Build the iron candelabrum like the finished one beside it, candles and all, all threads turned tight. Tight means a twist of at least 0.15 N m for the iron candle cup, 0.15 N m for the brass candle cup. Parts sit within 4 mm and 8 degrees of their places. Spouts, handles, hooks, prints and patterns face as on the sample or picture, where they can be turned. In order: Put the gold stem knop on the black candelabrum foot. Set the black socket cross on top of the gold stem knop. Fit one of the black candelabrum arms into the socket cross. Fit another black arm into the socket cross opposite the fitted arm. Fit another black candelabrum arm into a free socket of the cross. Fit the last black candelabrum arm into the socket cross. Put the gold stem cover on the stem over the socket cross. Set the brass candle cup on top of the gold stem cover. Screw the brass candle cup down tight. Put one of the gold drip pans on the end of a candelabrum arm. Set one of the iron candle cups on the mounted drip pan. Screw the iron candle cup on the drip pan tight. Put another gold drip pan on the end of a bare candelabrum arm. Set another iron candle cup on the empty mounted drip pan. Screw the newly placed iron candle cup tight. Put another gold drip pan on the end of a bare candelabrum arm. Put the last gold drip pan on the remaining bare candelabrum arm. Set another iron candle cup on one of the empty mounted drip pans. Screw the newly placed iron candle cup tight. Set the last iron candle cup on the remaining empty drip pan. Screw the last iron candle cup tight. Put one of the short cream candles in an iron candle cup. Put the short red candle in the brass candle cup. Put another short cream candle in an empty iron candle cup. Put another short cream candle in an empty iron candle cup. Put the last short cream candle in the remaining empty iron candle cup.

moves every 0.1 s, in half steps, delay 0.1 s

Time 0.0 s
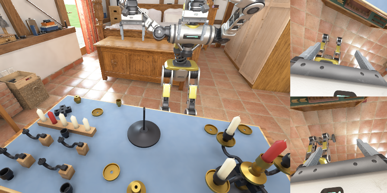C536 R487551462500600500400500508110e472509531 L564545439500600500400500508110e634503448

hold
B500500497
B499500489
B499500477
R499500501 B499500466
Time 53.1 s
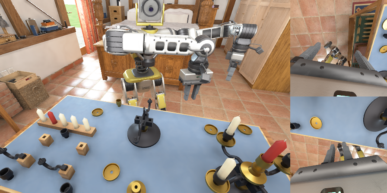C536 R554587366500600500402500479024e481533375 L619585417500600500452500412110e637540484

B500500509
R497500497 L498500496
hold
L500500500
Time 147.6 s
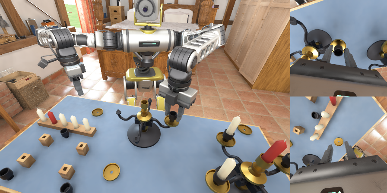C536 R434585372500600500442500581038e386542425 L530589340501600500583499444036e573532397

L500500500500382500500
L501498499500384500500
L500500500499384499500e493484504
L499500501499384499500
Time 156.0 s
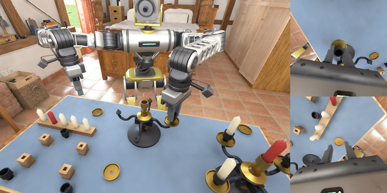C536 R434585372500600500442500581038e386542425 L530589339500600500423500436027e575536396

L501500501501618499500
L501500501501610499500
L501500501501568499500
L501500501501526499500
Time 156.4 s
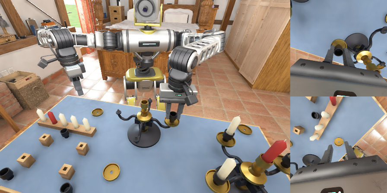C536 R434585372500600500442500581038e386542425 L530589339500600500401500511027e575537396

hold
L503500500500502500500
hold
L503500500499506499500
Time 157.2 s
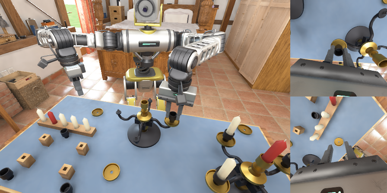C536 R434585372500600500442500581038e386542425 L530589339500600500408500539026e575538396

L503500500499504499500
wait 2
L501500499
L500500497500500500500
hold
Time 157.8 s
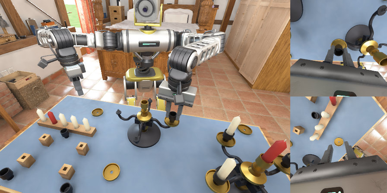C536 R434585372500600500442500581038e386542425 L530589339500600500409500541026e575538396

L500500497500500500512
hold
hold
hold
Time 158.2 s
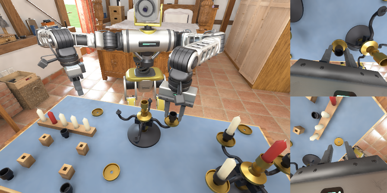C536 R434585372500600500442500581038e386542425 L530589339500600500409500541038e574538396

L499498501
L500482503
L504460501500498500500
L518440501500494500500
L537436505500492500500
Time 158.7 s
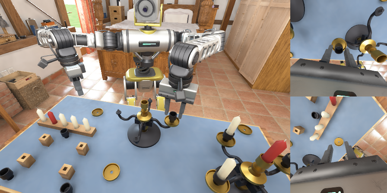C536 R434585372500600500442500581038e386542425 L530585339500600500409500541038e574536396

L565456507500486500500
L589484510500480500500
L599510511500480500500
L598528513500480500538
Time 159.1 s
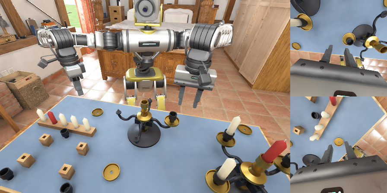C536 R434585372500600500442500581038e386542425 L544575341500600500405500531038e584531400

L594540511501480499500
L594544509501480499500
L592548510500480500500e563518532
L591550511500480500500
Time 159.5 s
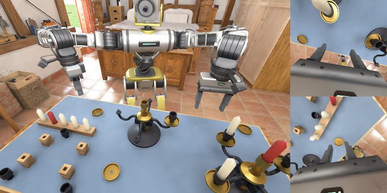C536 R434585372500600500442500581038e386542425 L565583344501600500401500516076e601535406

L591550511500480500500
L592550510500480500500
L592550510500480500500
L589550510500482500500
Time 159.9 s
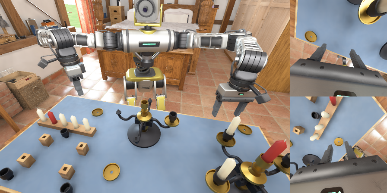C536 R434585372500600500442500581038e386542425 L586594347500600500400500500076e613540414

L589550510500482500500
L589548510500480500500
L579542509500482500500
L565536507500486500500
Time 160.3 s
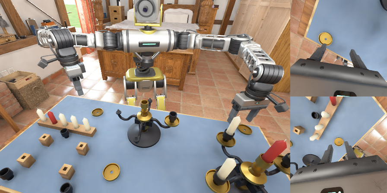C536 R434585372500600500442500581038e386542425 L606606350500600500401500485076e621546420

L545524504499492499500
L524514504499494499500
L510506501
hold
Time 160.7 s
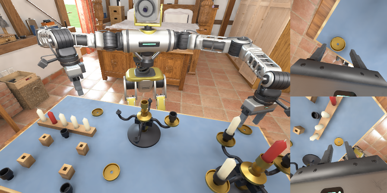C536 R434585372500600500442500581038e386542425 L616612351500600500403500477076e623549423

hold
L500498500
hold
hold
hold
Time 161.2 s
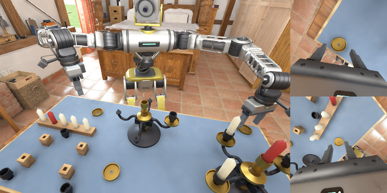C536 R434585372500600500442500581038e386542425 L617612351500600500403500477076e623549423

L500518497
L500536497e496510493
L501538499503500500500e493510490
L500526500e494504495
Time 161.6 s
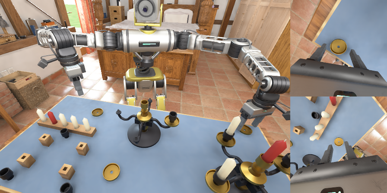C536 R434585372500600500442500581038e386542425 L617617351500600500403500477076e623550423

L499514499e497502497
hold
hold
L500500500500500500460
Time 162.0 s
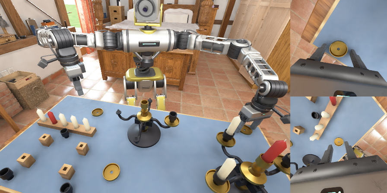C536 R434585372500600500442500581038e386542425 L617619351500600500403500477076e622551421

L500500500500500500460
L500500500500500500460
L500500500500500500490
L500500500500500500490
L500500500500500500490
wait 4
L492482503
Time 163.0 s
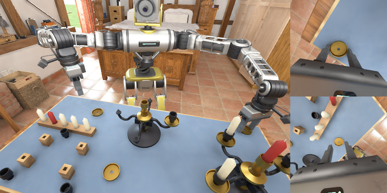C536 R434585372500600500442500581038e386542425 L617619351500600500403500477055e622551421

L479464505
L449458510
L420462515
L404464517
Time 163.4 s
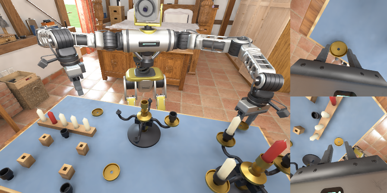C536 R434585372500600500442500581038e386542425 L608612352500600500403500477055e622548422

L400468519
L397468519
L397468519
L397470519
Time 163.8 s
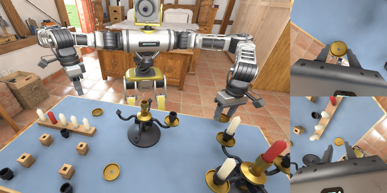C536 R434585372500600500442500581038e386542425 L586605356501600500403501477055e620545420

L399470520e467478471
L399470520e462476470
L400468519e455474469
L400468519
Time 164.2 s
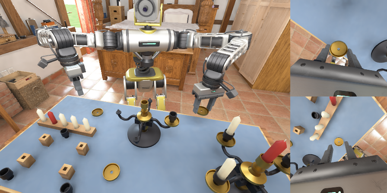C536 R434585372500600500442500581038e386542425 L563598360500600500403501477055e613540413

L397470519
L397470519
L399470520
L399468520
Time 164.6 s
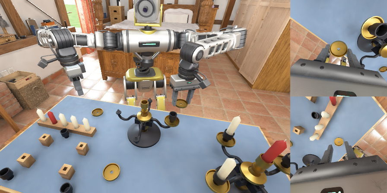C536 R434585372500600500442500581038e386542425 L543592363500600500403501477055e601535406

L400468519
L411472515
L425478512
L448484509
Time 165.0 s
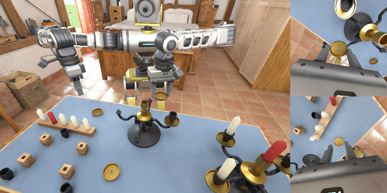C536 R434585372500600500442500581038e386542425 L519585367501600501403501477055e585532400

L469490507e474488498
L486496503
hold
hold
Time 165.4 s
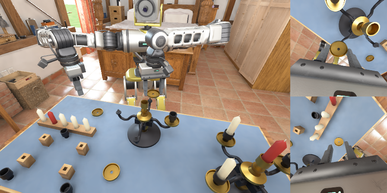C536 R434585372500600500442500581038e386542425 L513583368500600500403500477055e578529399

hold
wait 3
L495510511
L488520522
L486520520
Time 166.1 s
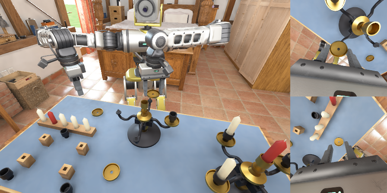C536 R434585372500600500442500581038e386542425 L513584369500600500403500477055e578530399

L489516514
L495514509499500501500
L499514501
L501516499
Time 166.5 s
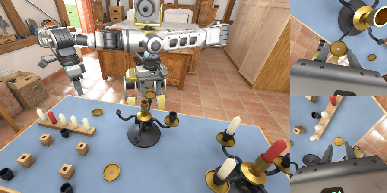C536 R434585372500600500442500581038e386542425 L510588372500600500403500477055e578531398

L500516500
L500516500
L500516500
L500516500
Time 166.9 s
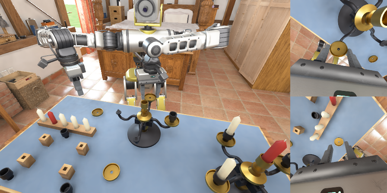C536 R434585372500600500442500581038e386542425 L510591372500600500403500477055e578533398

L500512500
L500506500
hold
hold
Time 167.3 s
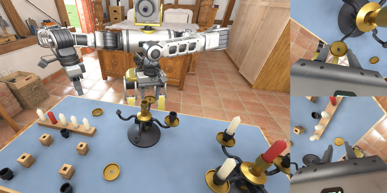C536 R434585372500600500442500581038e386542425 L510594372500600500403499477055e578534397

L500500500499500499512
hold
hold
hold
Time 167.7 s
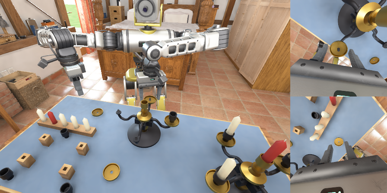C536 R434585372500600500442500581038e386542425 L510594372500600499403500477067e578534397

R499498499500498500512 L500496500
R497488492500494500500 L504480501
R494480480500488500500 L513464504501498501500
R486484459500472500500 L541458509501492501500
